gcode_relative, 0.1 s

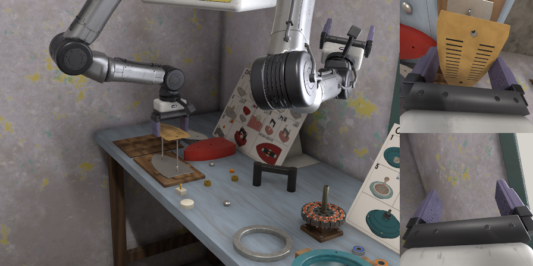R 230 -275 514, 76 17 62, 30 -95 -12, 94. L 148 257 150, 0 0 -100, -93 37 1, 89. Base. Camera -1003 -757 696, 74 58 -34, 62 -79 1

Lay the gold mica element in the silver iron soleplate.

T2 G91 G1 X-0.6 Y0.5 Z-3.6 A0.0 B0.0 C0.0 S83.4
